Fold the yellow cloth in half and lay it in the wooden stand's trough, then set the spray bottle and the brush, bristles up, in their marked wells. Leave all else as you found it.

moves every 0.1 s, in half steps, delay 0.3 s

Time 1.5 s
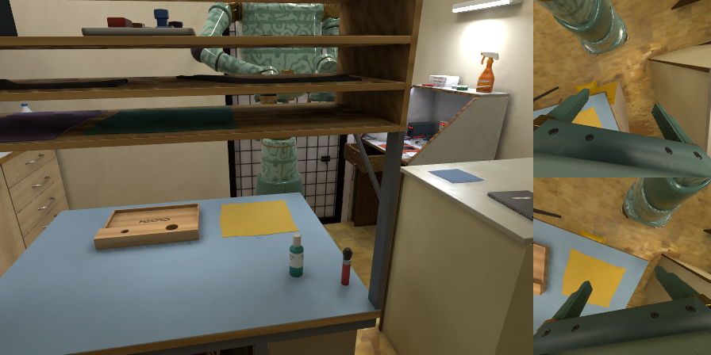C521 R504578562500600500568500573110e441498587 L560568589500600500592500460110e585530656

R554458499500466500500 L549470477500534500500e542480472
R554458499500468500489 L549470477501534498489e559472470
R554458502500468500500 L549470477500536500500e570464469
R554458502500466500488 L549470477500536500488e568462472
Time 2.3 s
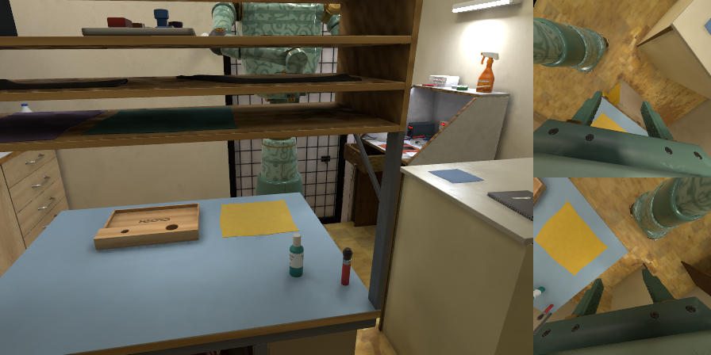C521 R527560562500600500526500597069e457492581 L580556580500600500561500421068e604521646

R553458501500468500500 L547470479500536500500
R551460500500468500495 L547470479500534500495e529468482
R543466501500472500500 L538474481500528500500e530468485
R532474502500480500500 L528482487500520500500
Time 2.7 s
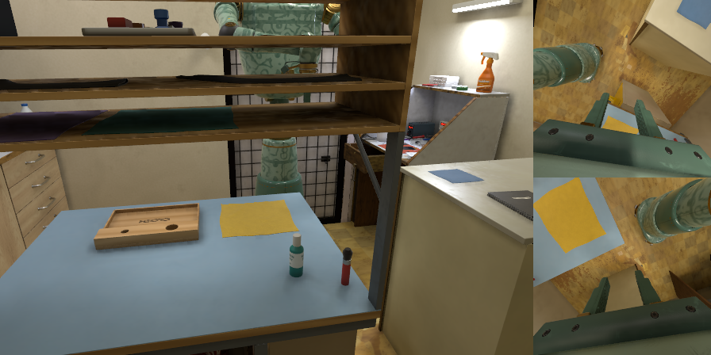C521 R540550562500600500498500600046e470487580 L592549575500600500534500406045e614513641

R517484501500488500500 L516488492500512500500
R504494501
hold
hold
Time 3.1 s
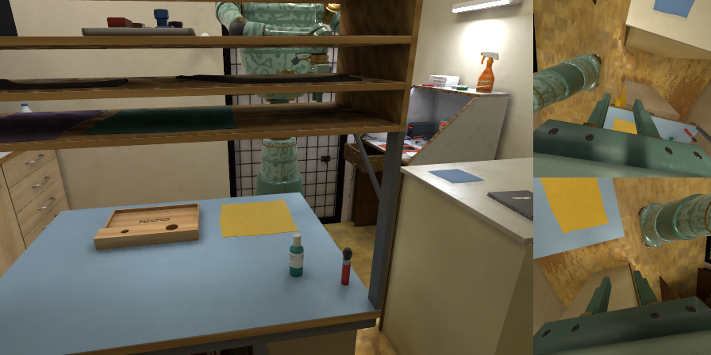C521 R547545562499600500482500598041e478484580 L599544571500600500519500402040e618508639

hold
B501497500
B504491499
B508482499
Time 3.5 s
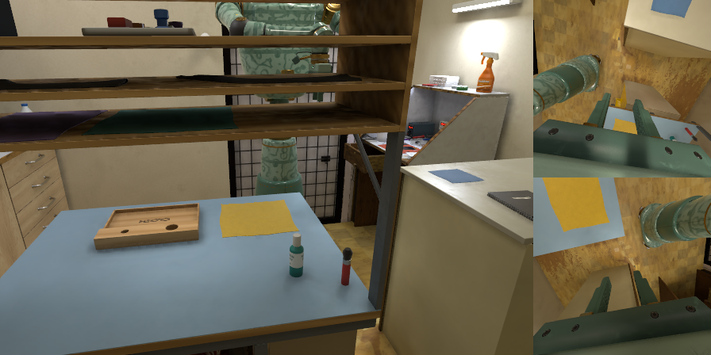C521 R547545562499600500482500598041e478484580 L599544571500600500518500402040e618508639

B511472499
B514463498
R494500498 B518456497
B521450497
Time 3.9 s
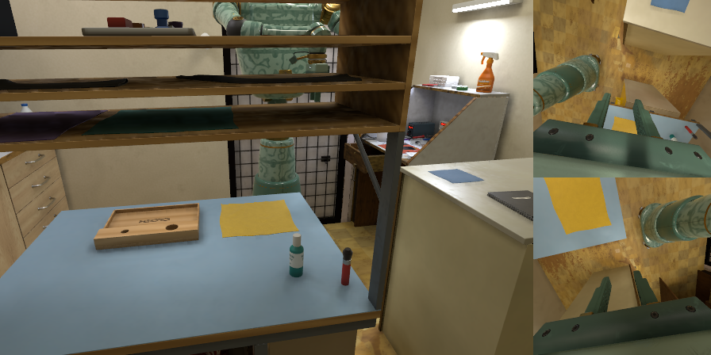C521 R541544558499600500482500598041e471484576 L593544567500600500518500402040e612508634

B522445497
B524441497
B525438497
B526436496
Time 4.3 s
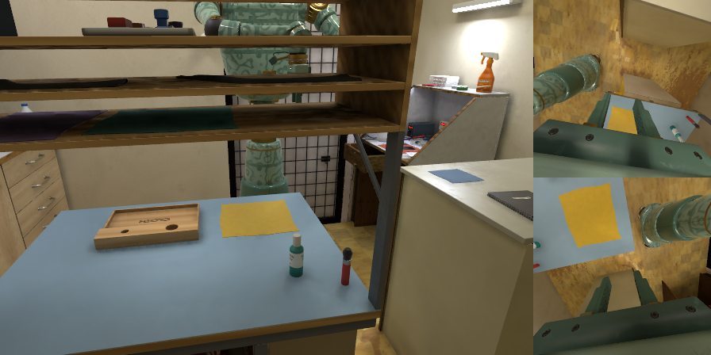C521 R524545546499600500483500598041e457484566 L575544555500600500517500402040e598508624

B525438496
B524440497
B523443497
B521448497
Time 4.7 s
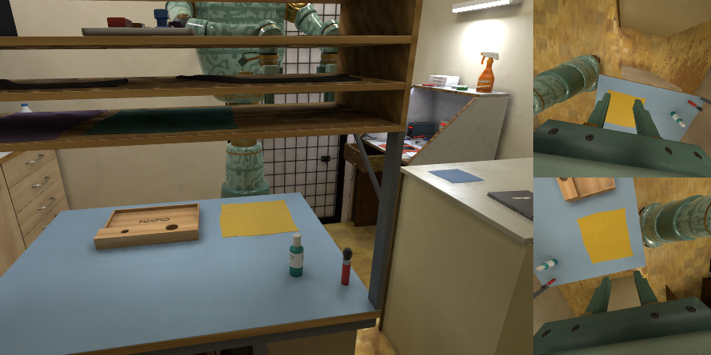C521 R495545527500600500484500599041e426484546 L546544535500600500516500401040e568508602

B518455497
B515463498
B512471498
B509480499
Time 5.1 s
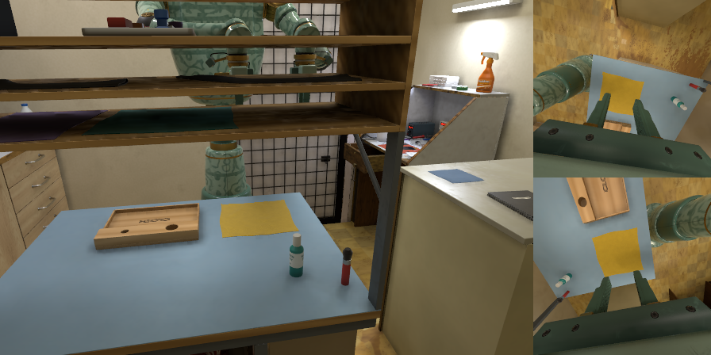C521 R475545514500600500485500599041e409484536 L527544522500600500516500401040e552508590

R505498504 B505489500
hold
hold
hold
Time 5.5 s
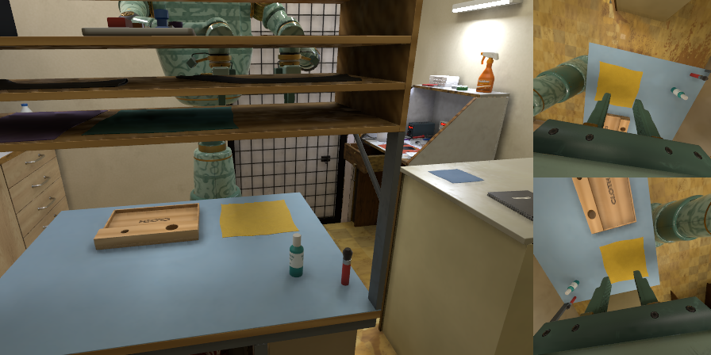C521 R465545507500600500485500599041e397484528 L517544514500600500515500401040e540508582

hold
hold
hold
R500504503 L500504500e506498499
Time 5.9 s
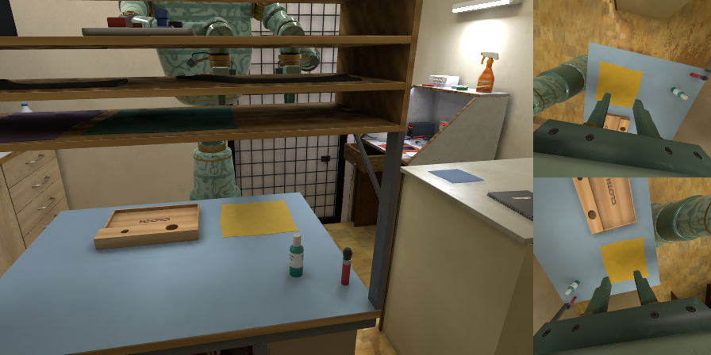C521 R465544507499600500485500599041e396484528 L517544515500600500515500401040e539508581

R500510503e500512500 L500510503e516498500
R502518501e500520500 L500518503e520502498
R500526500e500528500 L500524500e520510498
R498532499e498534499 L500532500e518516496
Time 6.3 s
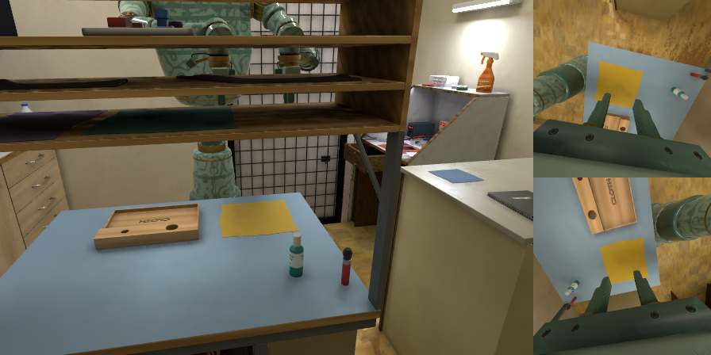C521 R465545507499600500485500599041e396484528 L517545514500600500515500401040e539508581

R497540500e498540499 L498540499e515524497
R499546502e500544500 L500546500e511530499
R502550501e502546501 L499550502e510532500
R502548501e502546501 L499546502e510532500
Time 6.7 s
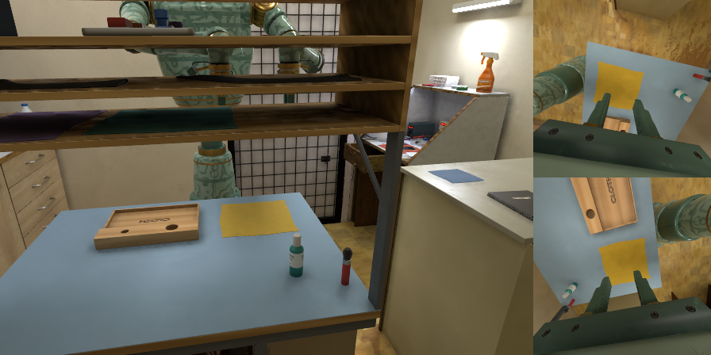C521 R465553507499600500485500599041e396492527 L517553514500600500515500401040e544511581

R499542502e498544499 L502542501e508532499
R499538502e498540499 L500538500e508532499
R500538500e500540497 L499538502e507532498
R500542500e500542497 L499540502e507534498
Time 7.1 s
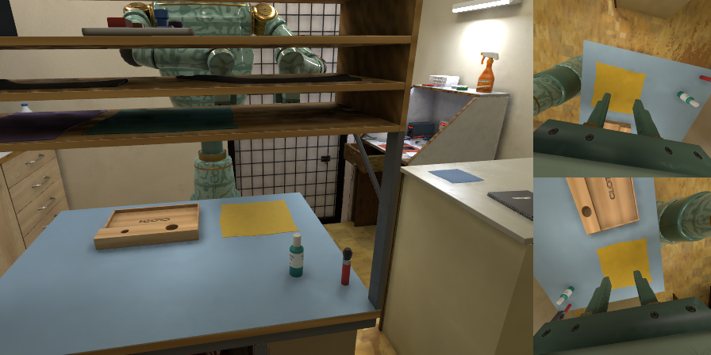C521 R465564507499600500485500599041e396502528 L517564514500600500515500401040e546518581

R500538500e498540496 L500538500e507534498
R499540502e498542496 L500540500e507534498
R499544502e500544497 L499544502e507536498
R499542502e500542497 L499542502e507536498
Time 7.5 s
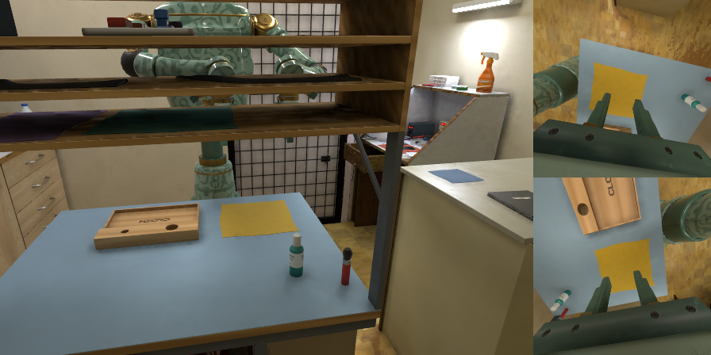C521 R465572507499600500485500599041e396509527 L517571514500600500515500401040e547524580

R500538500e498540496 L500538500e507534498
R500540500e500542497 L500540500e507534498
R500540500e500542497 L499542502e507536498
R499538502e499540494 L499538502e507536498
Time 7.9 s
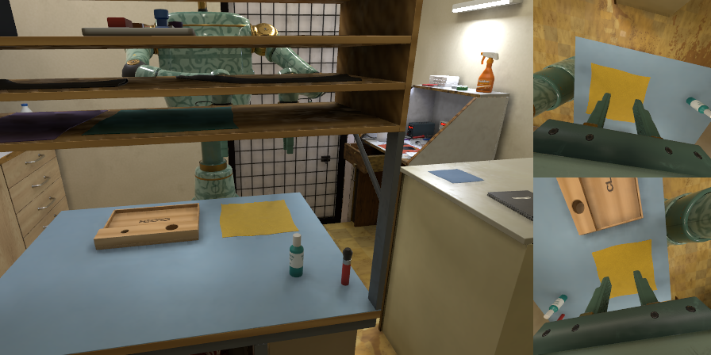C521 R465581507499600500485500599041e396518526 L517581514500600500515500401040e549532580

R499536502e498538493 L500536500e508534496
R500540500e499542494 L500540500e507536495
R500544500e499544494 L499544502e505538497
R500542500e499542494 L502540501e507536498
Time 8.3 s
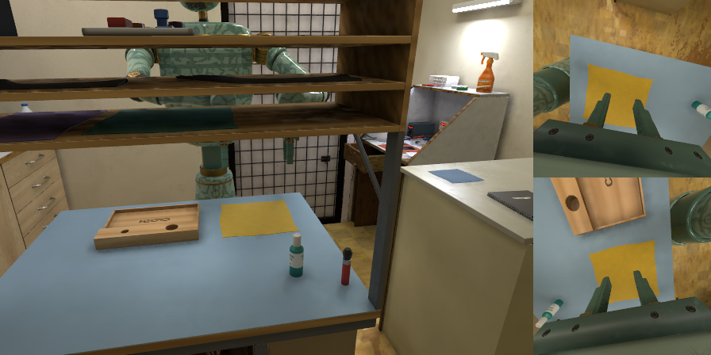C521 R465591507499600500485500599041e395529525 L517591514500600500515500401040e550541579

R499538502e499540494 L502538501e508534496
R499536502e498540493 L499536502e507534495
R499538502e499540492 L499538502e507536495
R500540500e499540492 L500540500e507536495
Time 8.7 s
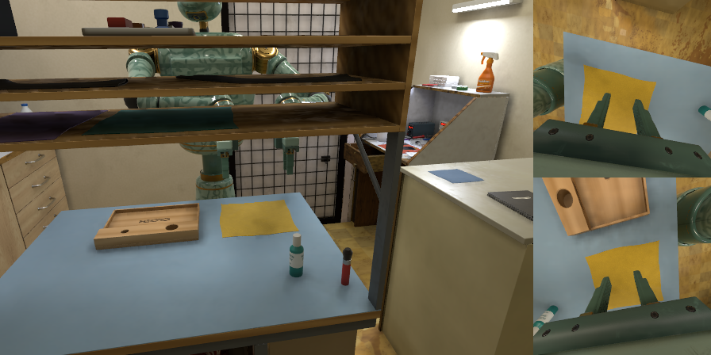C521 R465600507499600500485500599041e395539524 L517600514500600500515500401040e552549578

R500540500e499542492 L500540500e508534493
R500540500e499542492 L500540500e508534493
R500540500e499540492 L499540502e507536495
R499538502e499540492 L499538502e507534495
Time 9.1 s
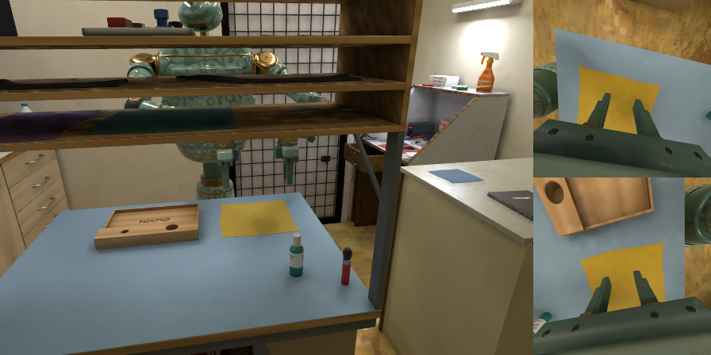C521 R465608507499600500485500599041e395545523 L517608514500600500515500401040e553555578

R499536502e497536490 L500536500e509530495
R500536500e499536489 L500534500e511530493
R502532501e498536486 L499532502e511530493
R499524502e498530486 L499526502e512526491
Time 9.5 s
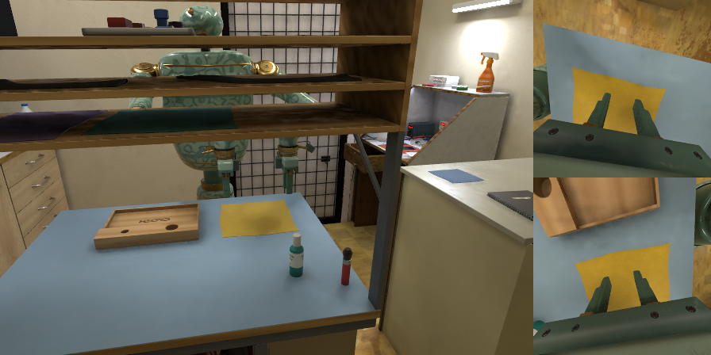C521 R465617507499600500485500599041e394556520 L517617514500600500515500401040e555564576

R499516502e499518489 L500516500e509514495
R499508502e499508494 L500508500e505504497
Re501500498 Le503498500
hold
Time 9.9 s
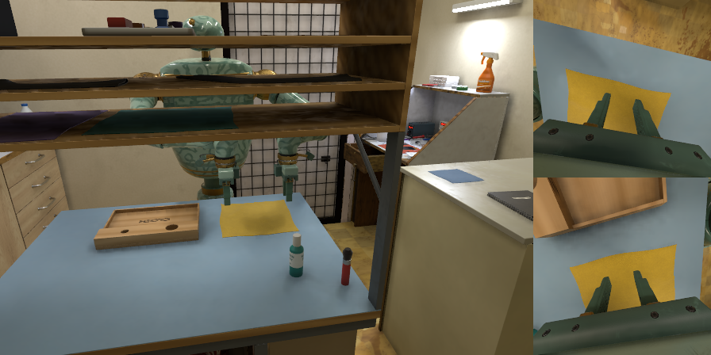C521 R465623507499600500485500599041e394562518 L517623514500600500515500401040e557569575

hold
hold
hold
R496518502 L496516505
R492536501 L492534507
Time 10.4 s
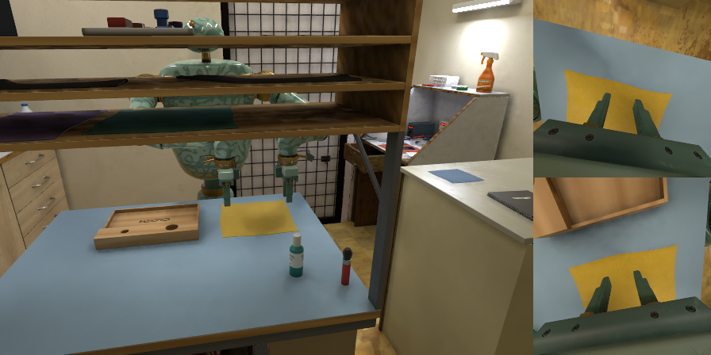C521 R465623507499600500485500599041e394562517 L517623514500600500515500401040e558569575

R490544500 L492542507
R492544501 L493542505
R494538501 L495538503
R497532500 L498532503
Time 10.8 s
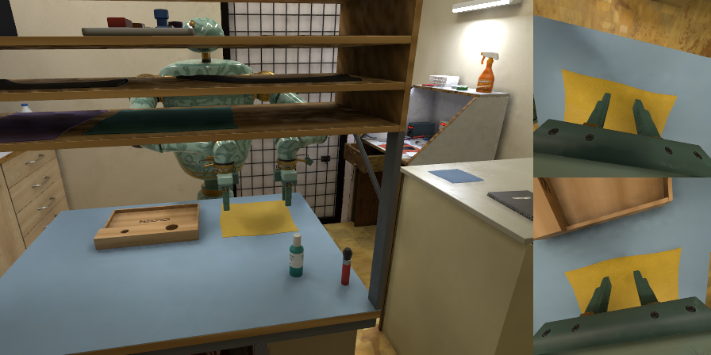C521 R464628507499600500485500599041e393565518 L516628515500600500515500401040e557571575

R499528502 L499528502
R499528502 L499526502
R500516500 L499516502
hold
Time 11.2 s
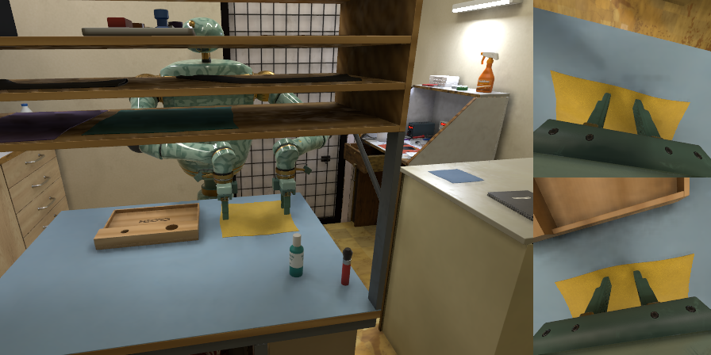C521 R463638507499600500485500599041e393570521 L515637516500600500515500401040e555576576

R499508502501500498500 L500504500
hold
hold
R500510500500500500490 L500506500502500501490
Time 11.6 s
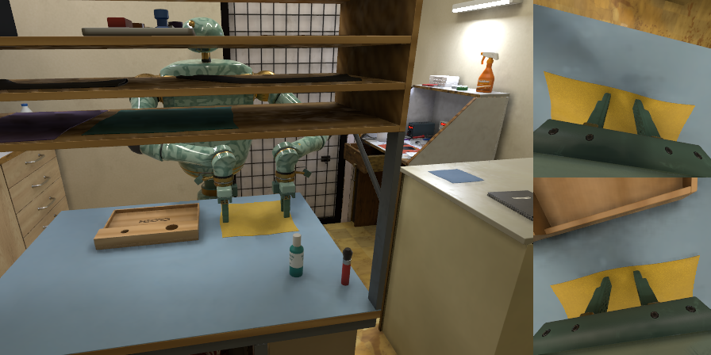C521 R463639507500600500485500599040e393571521 L515638516500600500515500401040e554577577

R500510500500500500490 L500508500502500501490
R499510502500500500490 L500508500500500500490
R499508502500500500490 L499506502500500500490
R499510502502502501490 L500508503502500501490
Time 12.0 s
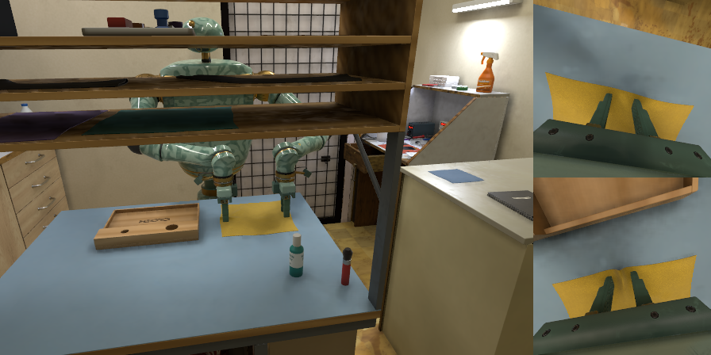C521 R463639507500600500485500599031e393571521 L515638516500600500515500401031e554577577

R498510499502502501490 L502508501502500501490
R500508500500500500490 L502508501500500500492
R500508500500500500494 L500506500500500500494
R500508500501500498495
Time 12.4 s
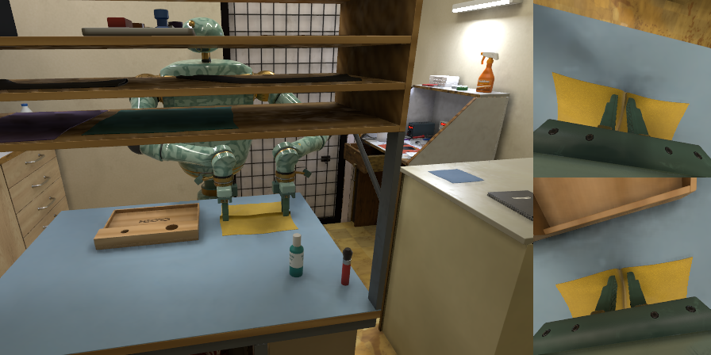C521 R463639507500600500486500599012e393571521 L515638516500600500515500401012e554577577

hold
R497508500500500500500
hold
hold
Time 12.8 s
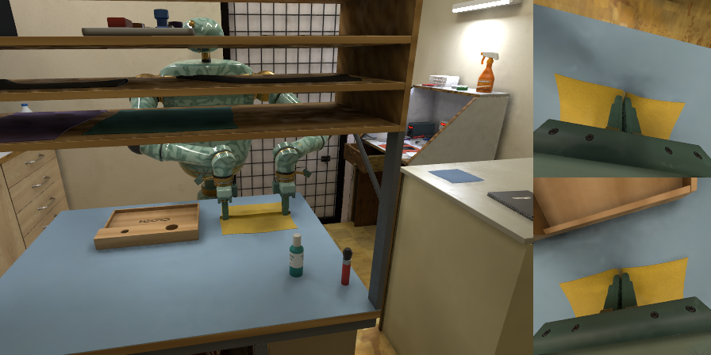C521 R463639507500600500485500599003e393571521 L515638516500600500515499401003e554577577

R500488500500498500500 L500486503
R500468500500496500500 L500464503502498501500
R500440500 L500438500500496500500
R497420500 L499420502
R497404500 L500406500
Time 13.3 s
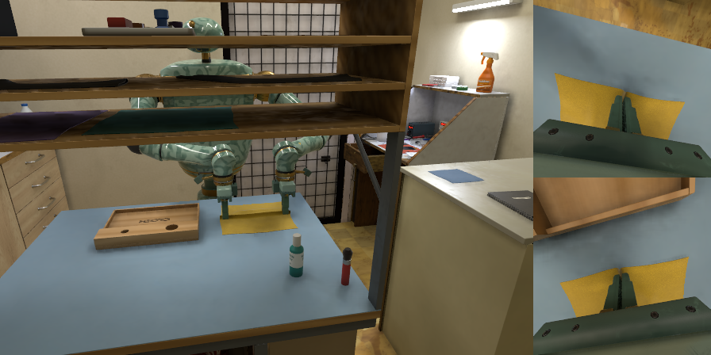C521 R463636507500600500484500599003e393569520 L515635516500600500516500401003e556575576

R497398500 L498398499
R490396497 L488396496
R475402493 L473402492502500501500
R446422485 L447424483
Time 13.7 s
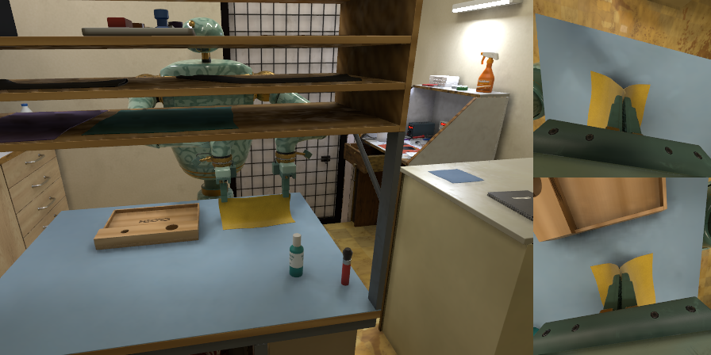C521 R463619507501600499483501599003e391562516 L515618516500600499517499401003e559568575

R420448475 L422450476
R404474470 L404472470e441488430
R398492468 L398490468e431500433
R397498469 L400498469e424500438
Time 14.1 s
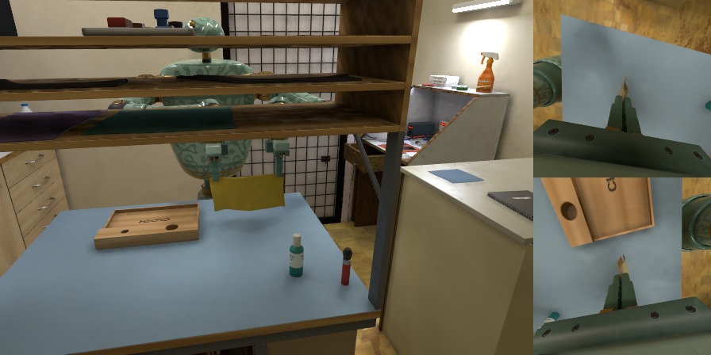C521 R455600505501600499484501599003e384548512 L507600513500600500517500401003e558557567

R397500469 L400500469e422498444
R397500469 L400498469e416498449
R398500471 L398500471e414500455
R400498469 L397500469e409498461
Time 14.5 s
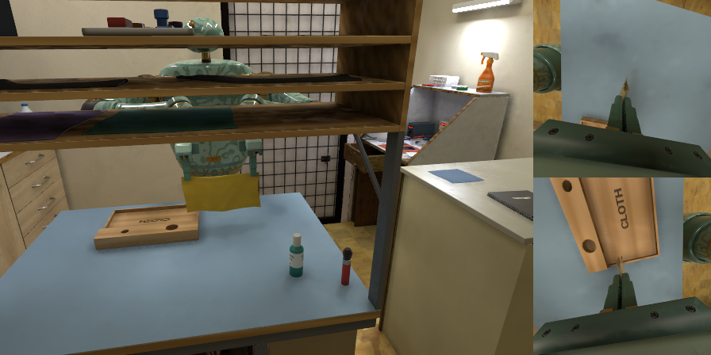C521 R433598498501600500483500599003e364546514 L485598506500600501517501401003e544555552

R398500468 L398500468e402498466
R398500468 L398498468
R400500469 L400500469
R403502472 L402502469
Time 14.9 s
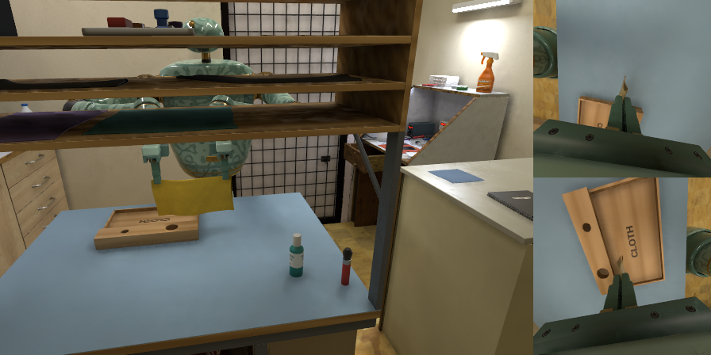C521 R410598491501600500483500599003e346547520 L462598499500600501517501401003e524554541

R409504474 L410504472
R431504478 L431504478
R454502487 L454502484
R478500493 L476502491
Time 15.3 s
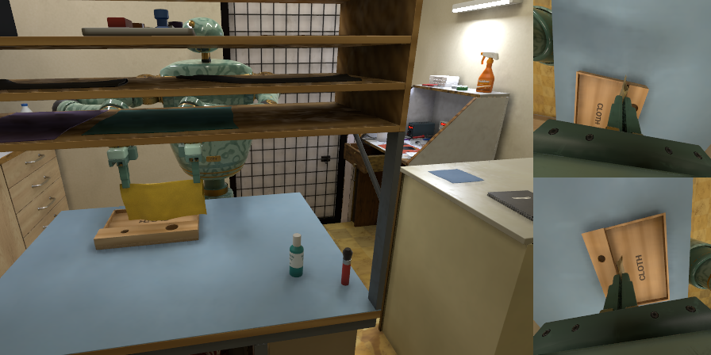C521 R389599484501600500483500599003e333547528 L441598493500600501517501401003e501552537

R491498498499498502500 L491502495
R497500500
hold
hold
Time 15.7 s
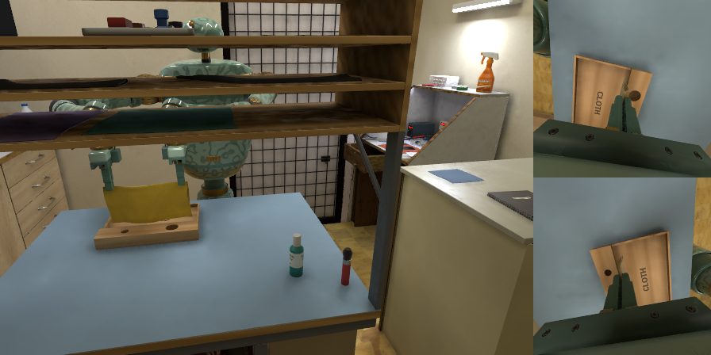C521 R380599481501600500483500599003e328547532 L432598490500600501517500401003e487550537

hold
hold
L502498501500498500500
R501504498 L500504500
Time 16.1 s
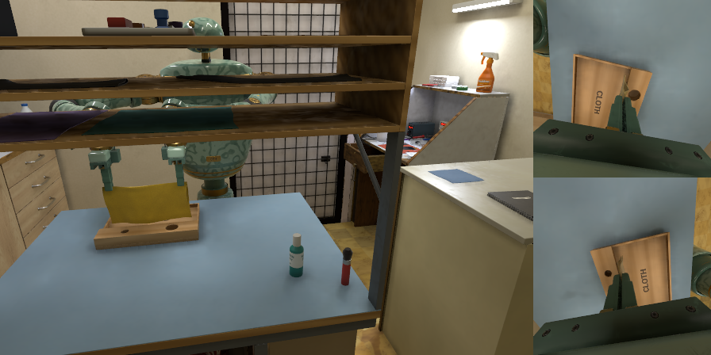C521 R379599481500600500483500598003e328547532 L432599490500600500517500401003e486550537

R502520494 L500522497
R504536488502502501500 L501538493
R504544485 L500546490
R503544492496500499500 L500546497496500499500
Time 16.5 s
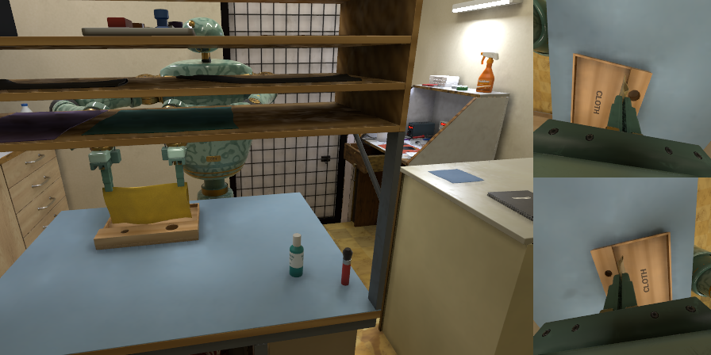C521 R380601480500600500483500598003e329548532 L432601489500600500517500402003e486551538

R498538516485500496500 L495538519484500498500
R493530538477500497500 L493530538475500496500
R493526548472500496500 L493526548472500496500
R493524548471500495500 L493526548472500496500
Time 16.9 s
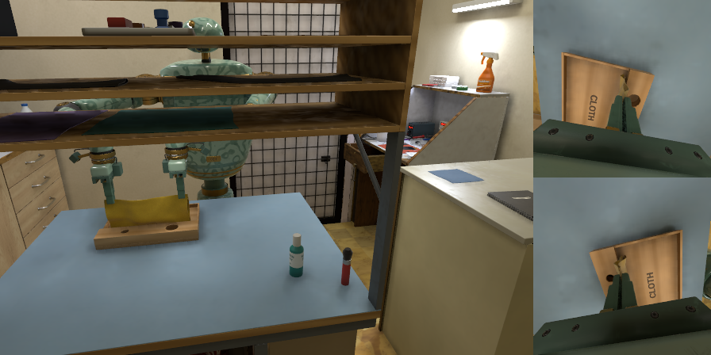C521 R380610478500600498483502599003e331551531 L432610488501600498518498402003e484555539

R492526545471500495500 L491528547474500495500
R494528543471500495500 L492528545472500493500
R494530543469500494500 L494530543469500494500
R493532541468500492500 L493532541468500495500
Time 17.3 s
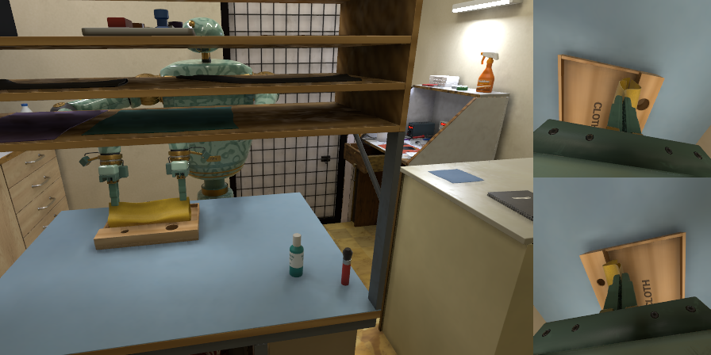C521 R379616488503597477484523596003e320553542 L430616498504597477517476404003e494563540

R494534536467500494500 L493536538468500495500
R494536533467500494500 L494538533469500494500
R494532531468500495500 L495536532472502493500
R495528529475500496500 L495530529477502494500
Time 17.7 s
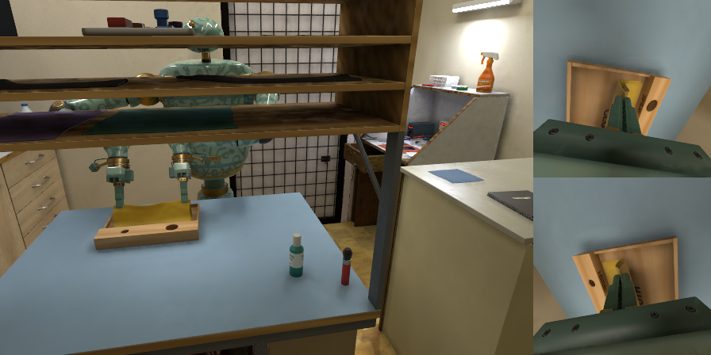C521 R377623497507589455486545588003e313553554 L428623507508589454516454413003e496568542

R497520526484500498500 L496522528485500496500
R498514522493500499514 L497514523493500499514
L499506512
hold
